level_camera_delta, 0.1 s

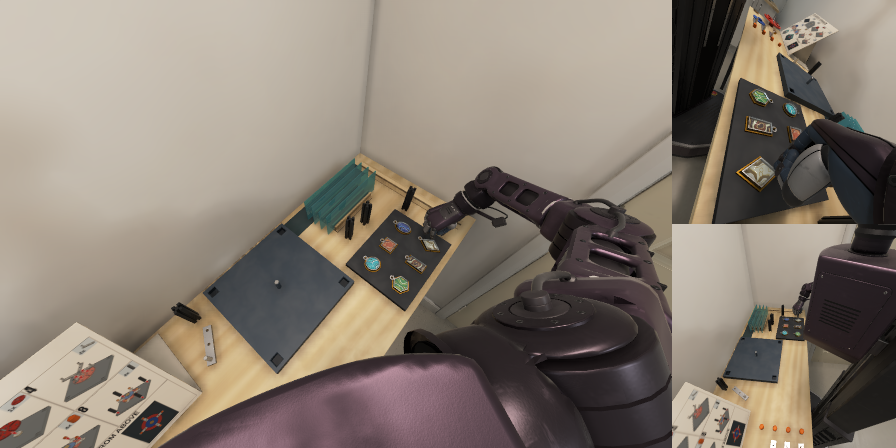R 272 640 361, 0 100 0, -96 0 -27, 0, tips 20 39 68, 14 42 105, 5 37 63, -8 33 56, -19 32 51. Base. Camera 1553, 0 85 53, 100 0 0

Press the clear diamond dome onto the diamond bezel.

R501511497t498498499i500499500m501500500r500500500l500500499 B500500500
